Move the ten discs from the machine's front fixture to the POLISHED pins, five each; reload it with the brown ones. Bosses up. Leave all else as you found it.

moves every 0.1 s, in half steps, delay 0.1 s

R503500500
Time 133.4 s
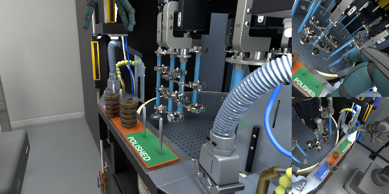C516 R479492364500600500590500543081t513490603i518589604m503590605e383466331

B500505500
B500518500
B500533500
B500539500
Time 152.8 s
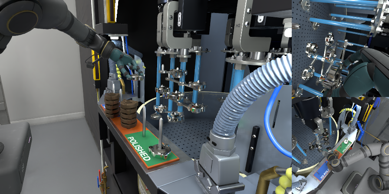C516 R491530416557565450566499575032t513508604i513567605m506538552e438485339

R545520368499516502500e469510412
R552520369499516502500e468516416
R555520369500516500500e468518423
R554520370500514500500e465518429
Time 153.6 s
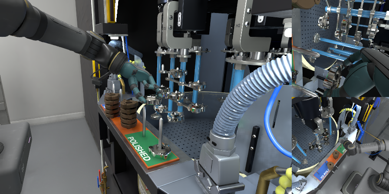C516 R506538370547566441578500562032t513508604i513567605m506538552e428489312

R521506450
R511502475
hold
hold
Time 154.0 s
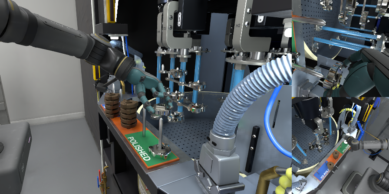C516 R510539360545566439581500559032t513508604i513567605m506538552e425491308

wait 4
R500500503
hold
hold
hold
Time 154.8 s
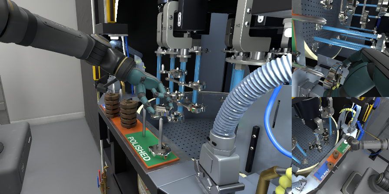C516 R510540359544566439581500559032t513508604i513567605m506538552e425491308

R503508500
R504520498
R504530498
R503536500
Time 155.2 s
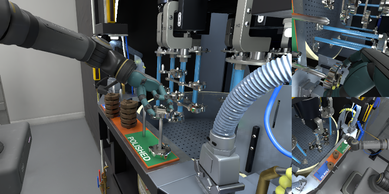C516 R511541359544566439581500559032t513508604i513567605m506538552e426491308

R503552500
R500568500e524526499
R503584500e530536499
R502588501e533540499
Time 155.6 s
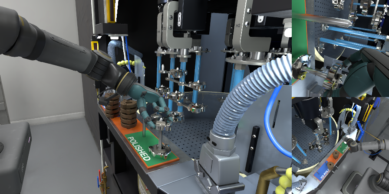C516 R511550359544566439581500559033t513507604i513567605m506538552e428493308

R502578501
R502558501
R500534500
hold
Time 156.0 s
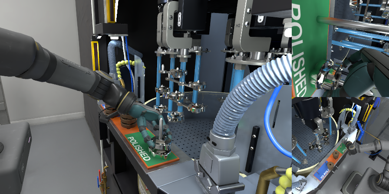C516 R511563359544566439581500559033t513507604i513566605m506538552e433499308

hold
R502500501
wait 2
Rt500511499i500491499
R502496501t500501500i500500501
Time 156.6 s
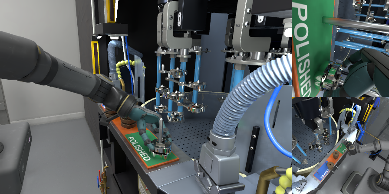C516 R511564359544566439581500559033t513507604i513566605m506538552e433500308

R502492501t500499500i500501500
R499484502t500499500i500502500
R497482503t499499500i500502499
R497480503t499498500i500503500
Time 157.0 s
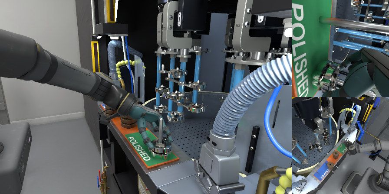C516 R511562359545566439581500559036t513504604i513568605m506538552e433500308

R497480503t500495500i500508500m500499504
R497478503t500498500m500498506
R500472503m500499507
R500460503m500500505
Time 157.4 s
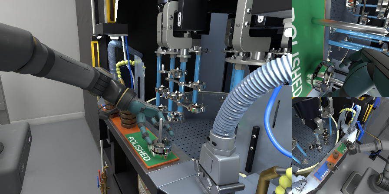C516 R510559360545566439581500559042t513501604i513576605m506536557e432498309

R500430503m500500504e477474499
R499402507e472466502
R495398535498498499500m500500502e485466518
R489414572e508468540
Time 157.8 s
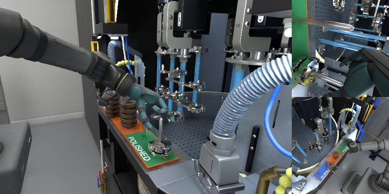C516 R510547360545566439581500559042t513501604i513577605m506536561e429494309

R487440606497496497500e533474564
R483462629497494497500e548480582
R481476638497494497500e554488592
R481482641498494499500e553494599
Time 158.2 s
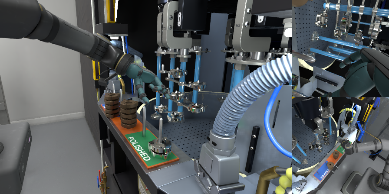C516 R508537377547564439579500561042t513502604i513577605m505536562e432489317

R481482641498492499500e549498604
R483482642498492499500e542504608
R483484642497492497500e538510613
R484488643497494497500e532518618
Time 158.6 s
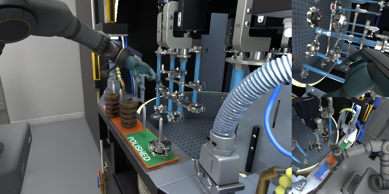C516 R505535400549563440577500564042t513502604i513577605m505536562e440488334

R491502641497494497500e529528621
R503516640498494499500e525542623
R516534633498492499500e519554623
R527550630500492497500e512566622
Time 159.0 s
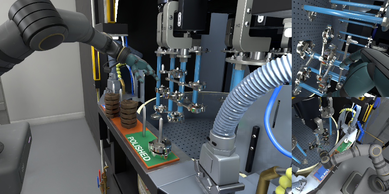C516 R504535424551562441575501566042t513502604i513577605m505536562e445493354

R534560625498492496500e503576625
R539562619
R552558591
R565552557500494497500
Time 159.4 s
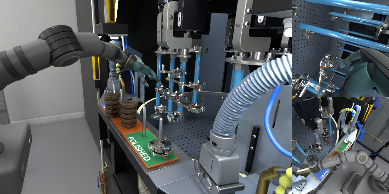C516 R509544445554561441573501568042t513502604i513577605m505536562e446504375

R574540515
R574532486
R560530475
R542530478
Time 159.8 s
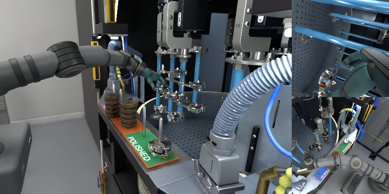C516 R520551448555560442572501569042t513502604i513577605m505536562e444514384

R523522485
R511512493
hold
hold
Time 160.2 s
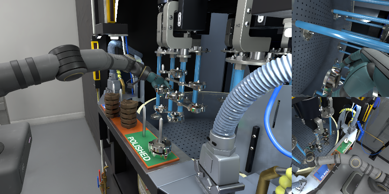C516 R524555446556560443572500570042t513502604i513577605m505536562e445516384

hold
hold
hold
R500498497
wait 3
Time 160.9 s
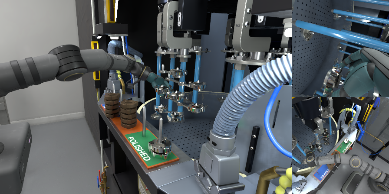C516 R524555446556560443572500570042t513502604i513577605m505536562e445516383

R503498497t500506500i500494500
R504498495t500511500i500489500
Rt500505500i500495500
R502498494t500510500i500492500m500500498
Rt501516499i501485499m500500497
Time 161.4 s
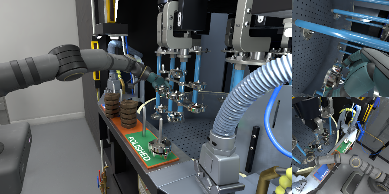C516 R524555446556560443572500570034t513507604i513570605m505536562e445516383

Rt501518498i501483498
R501498498t501520497i501480497m500500497
R501496498t501520497m500500497
R501486498t501520497
R501472498m500500497
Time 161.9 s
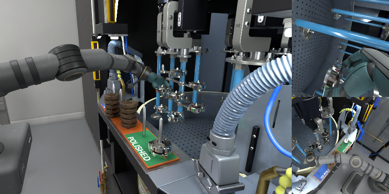C516 R524555445556560443572500570031t513509605i512569605m506537558e446516383

R500460497
R494456500
R470464514t499520497i502480497m500500498e496490505
R443474528e492486506
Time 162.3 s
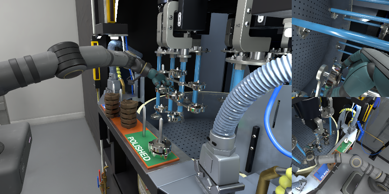C516 R524550445556560443572500570031t514509605i512569605m506537555e445514383

R409476528e494470495
R389470514m500501499e497454482
R382462485500502500500e500440456
R389458452e503430434
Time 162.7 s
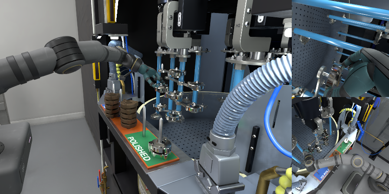C516 R512546450556560443571500570031t513509605i512569605m506537554e444509382

R417462415500504500500e506430411
R449470387499506502500e505434395
R483484368499508502500e504446386
R505492360499508502500e497454382
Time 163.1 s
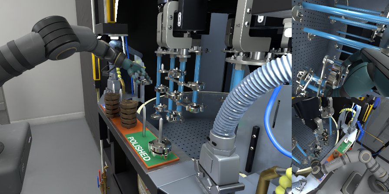C516 R498540439556560443572499569031t513509605i512569605m506538553e445498369

R520498358499508502500e490462384
R526500357499508502500e483468387
R526500357499508502500e476472389
R524500359499508502500e468476392
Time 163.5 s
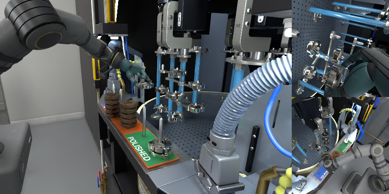C516 R499539416553560441574500567031t513509605i512569605m506538553e445491350

R524500359500508500500e461480397
R525502362500508500500e456486400
R525500362500508500500e450490404
R525500362499508502500e446496408
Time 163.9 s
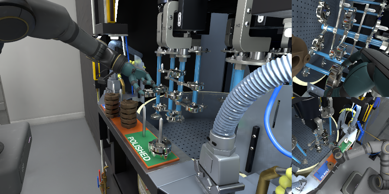C516 R503539396551560439577500564031t513509605i512569605m506538553e439488332

R525500362499508502500e443500413
R524500366500508500500t499520497i503480497e443504421
R520500386
R516498412498506499500
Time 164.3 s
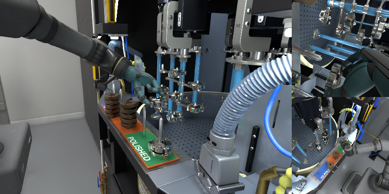C516 R508539371548560436580500561031t513509605i513569606m506538553e430488317

R511498447
R506498474
hold
hold
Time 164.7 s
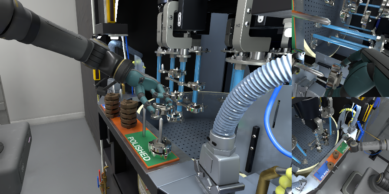C516 R510539359547560435581500559031t511509604i515569606m506538553e425488311

hold
hold
Rt502520497
hold
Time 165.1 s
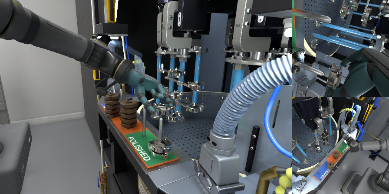C516 R510539359547560435581500558031t511509604i515569606m506538553e425488311

R500500503
hold
hold
hold
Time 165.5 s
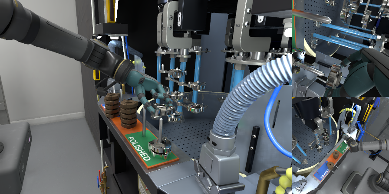C516 R510540359547560435581500558031t512509605i515569606m506538553e425488311

Rt503520497i500480496
hold
hold
hold
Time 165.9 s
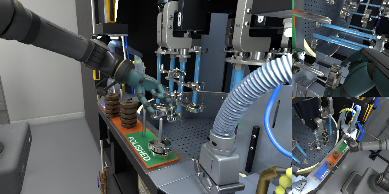C516 R510540359547560435581500558031t513509605i514569606m506538553e425488311

hold
R500508500503500497500
R500518500505500494500
R499530502505500494500
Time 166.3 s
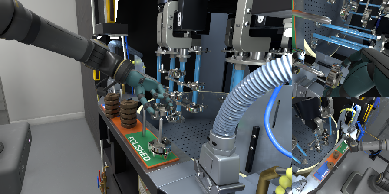C516 R510540359547560435581500558031t514509605i513568605m506538553e425488311

R499538502
R499560502t499520497
R500580500e531534497
R500584503500498500500
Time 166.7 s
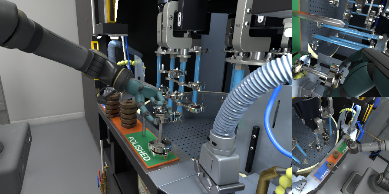C516 R510546359549560436581496558032t514509605i513568605m506538553e427490311

R500572503
R499546502
hold
hold
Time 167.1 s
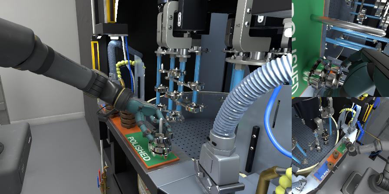C516 R510558359549560436581496559032t513508605i513568605m506538553e432495311

hold
hold
hold
hold
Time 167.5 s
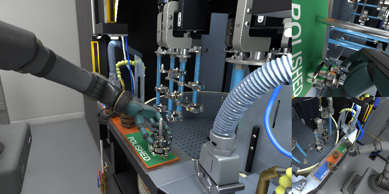C516 R510559359549560437581496559032t513508605i513568605m506538553e432496311

hold
Rt501519497i501483497
R502496501t500509499i500492499
R500490503t500499500i500501500
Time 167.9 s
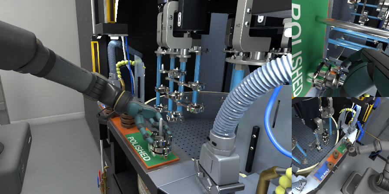C516 R510559359549560437581496559032t513508605i513568605m506538553e432496311

R499484504t500499500
R499480504t500499500i500502500
R497480503t500499500i500502500
R497474503t500497500i500504500
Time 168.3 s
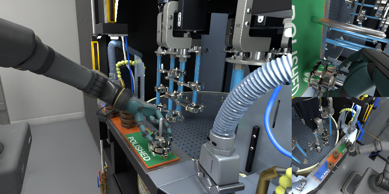C516 R510558360549560437581496559035t513506605i513569605m506538553e432495311

R497462503t500493500i500508500m500499504
R499432502t500494500m500500505e474476497
R500402503i500505500m500500505e463468498
R502378501t500499500m500500505e456462497
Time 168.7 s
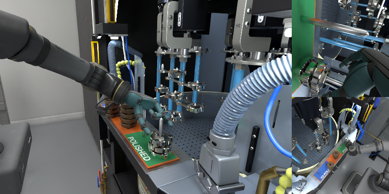C516 R509553360549560437581496559042t513502605i513575605m506537555e429492311

R500368500m500499504e455462501
R500364500e459468502
R500366500m500500502e466474503
R502386501
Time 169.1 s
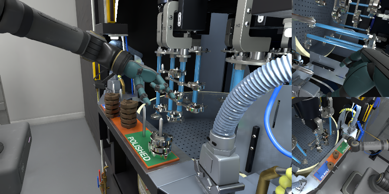C516 R509531360549560437581496559045t513500605i513578605m506536561e422486310

R502410501
R500446500
R500472500
hold
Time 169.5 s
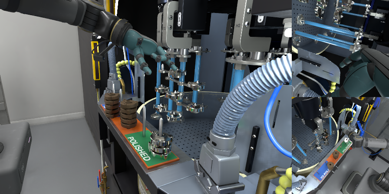C516 R509515361549560437581496559045t513500605i513578605m506537562e419483311

hold
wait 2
R502502501502500501500
R498508506503498503500
R494518516506494508500e501502498
